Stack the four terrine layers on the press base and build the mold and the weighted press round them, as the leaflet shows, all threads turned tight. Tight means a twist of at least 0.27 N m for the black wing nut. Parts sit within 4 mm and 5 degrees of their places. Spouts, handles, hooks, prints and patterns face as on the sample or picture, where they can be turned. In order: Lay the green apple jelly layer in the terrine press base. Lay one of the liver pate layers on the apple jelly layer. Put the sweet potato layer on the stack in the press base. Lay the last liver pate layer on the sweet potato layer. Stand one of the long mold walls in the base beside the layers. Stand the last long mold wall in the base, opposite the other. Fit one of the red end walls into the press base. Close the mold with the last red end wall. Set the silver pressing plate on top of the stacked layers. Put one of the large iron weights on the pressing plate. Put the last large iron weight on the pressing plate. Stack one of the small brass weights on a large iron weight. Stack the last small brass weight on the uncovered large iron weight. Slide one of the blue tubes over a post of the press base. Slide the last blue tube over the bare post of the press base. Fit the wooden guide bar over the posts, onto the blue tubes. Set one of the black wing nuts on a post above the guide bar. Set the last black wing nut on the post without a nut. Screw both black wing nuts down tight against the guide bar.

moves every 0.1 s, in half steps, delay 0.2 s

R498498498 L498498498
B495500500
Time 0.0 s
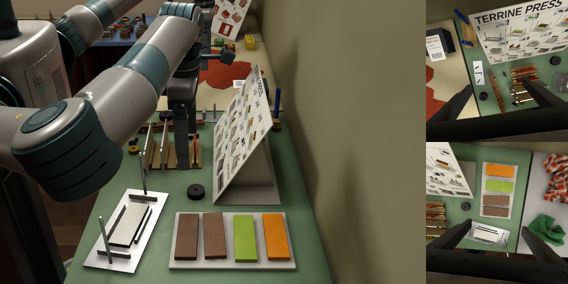C533 R485617425500600500495500400128e457563346 L492619556500600500495500400128e440566622

B482500500
B466501500
B454502499
B451502499
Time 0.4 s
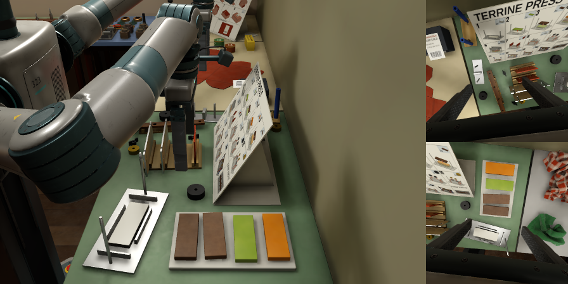C533 R480618425499600500495500400128e450563347 L487619556499600500495500400128e433566623

B456501500
B470500500
hold
hold
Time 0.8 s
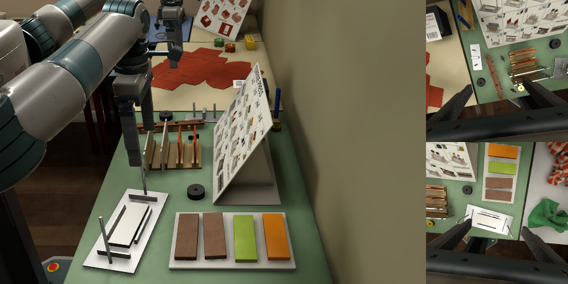C533 R458616427501600500495500400128e432563348 L464618558501600499495500400128e415566624

R510506498
hold
hold
hold
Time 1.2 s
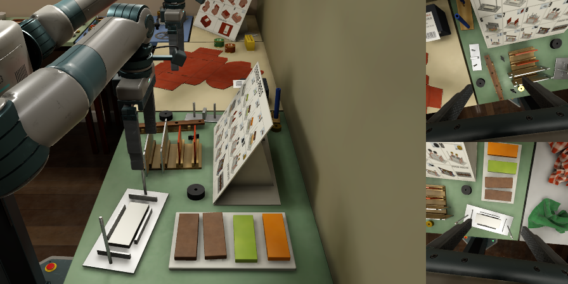C533 R462618426499600500495500400128e432564348 L469619557499600500495500400128e416566623

hold
hold
hold
hold
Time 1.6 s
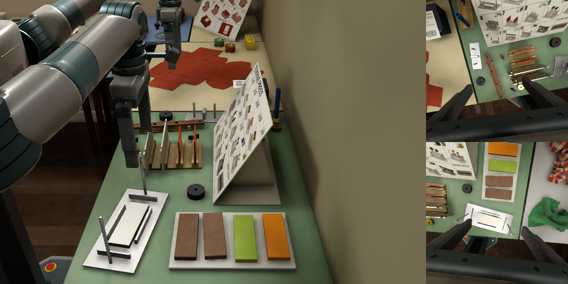C533 R460617426500600500495500400128e432563348 L467619558500600500495500400128e415566624

hold
hold
R498500498500502500460
R508510498500508500460
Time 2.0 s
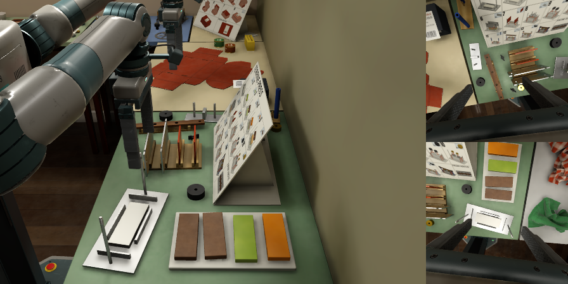C533 R460617427500600500495500400128e432563348 L467618558500600500495500400128e415566624

R520522499500516500460
R536538499500528500470
R548550498500538500500
R558558496500544500500
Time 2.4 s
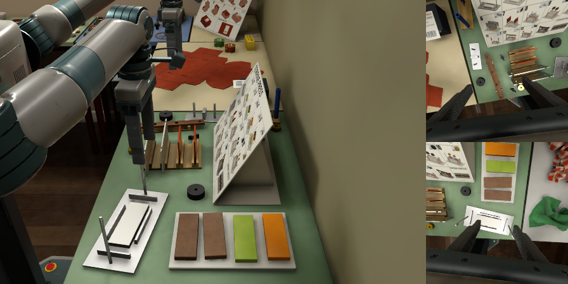C533 R465621427499600500484500401062e433565348 L467619558500600500495500400128e415566624

R560562496500548498500
R560564496500548498500
R560564496500548498500e521528517
R560562498500548498500
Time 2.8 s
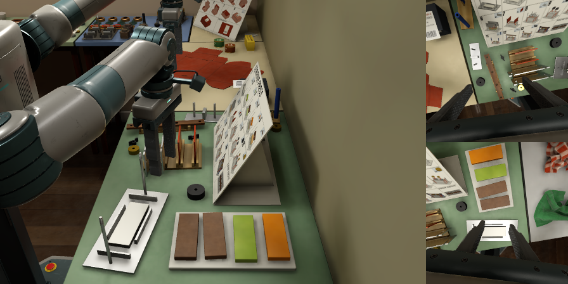C533 R475632426499600500457499410062e436571350 L467619558500600500495500400128e415566624

R562562495500548498500
R560562498500548498500
R560564496500548498500
R560562498500548498500
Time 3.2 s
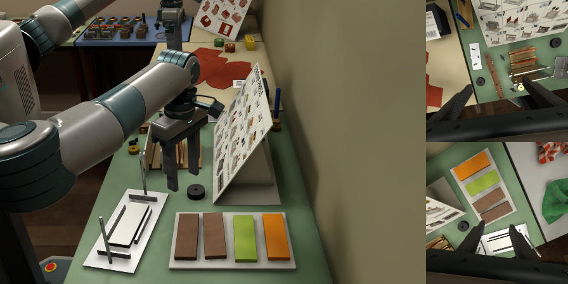C533 R485642426499600500436499423062e440575354 L467619558500600500495500400128e415566624

R560562496500548498500
R560562498500546498500
R560562496500546498500
R562562497500548498500
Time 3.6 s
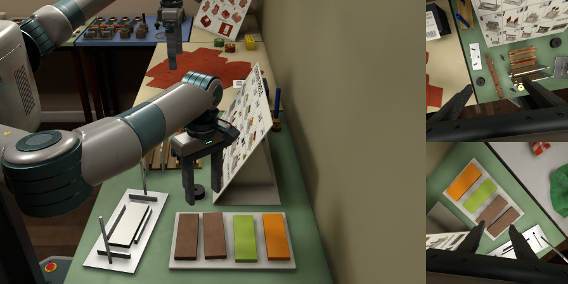C533 R496653425499600500417499445062e444582358 L467619558500600500495500400128e415566624

R562564495500548498500
R560562496500548498500
R560562498500548498500e524532541
R558558498500546498500
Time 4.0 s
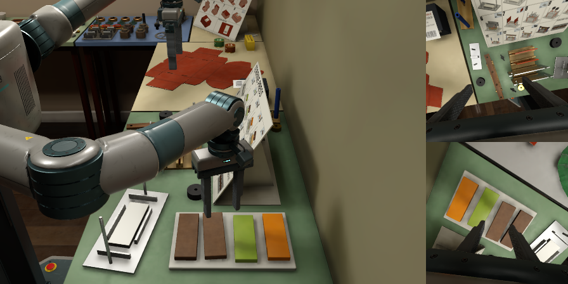C533 R508666425499600500404499474062e448588364 L467619558500600500495500400128e415566624

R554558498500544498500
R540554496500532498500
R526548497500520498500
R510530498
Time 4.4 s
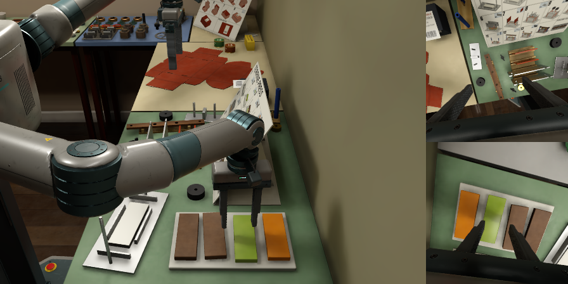C533 R516675425499600500400499496062e452593371 L467619558500600500495500400128e415565624

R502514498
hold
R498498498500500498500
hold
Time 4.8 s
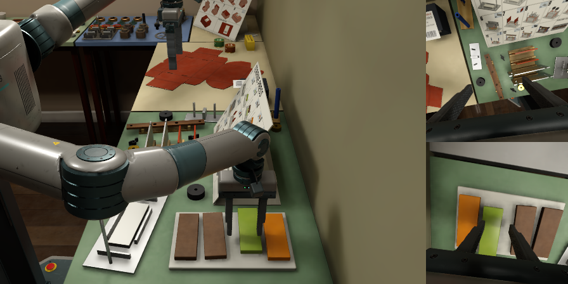C533 R518679425499600500400499500062e452596372 L467619558500600500495500400128e415565624

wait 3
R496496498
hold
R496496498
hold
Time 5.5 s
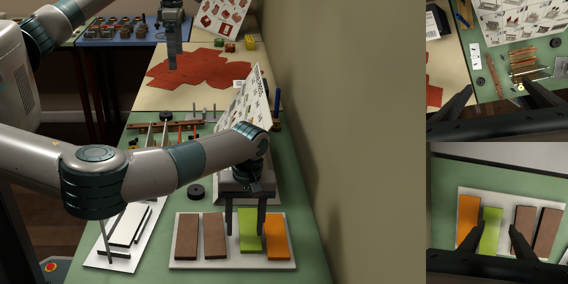C533 R518679425500600500400500500062e452596372 L467619558500600500495500400128e415565624

hold
R508490496
R516484495
R520492495
R516506497
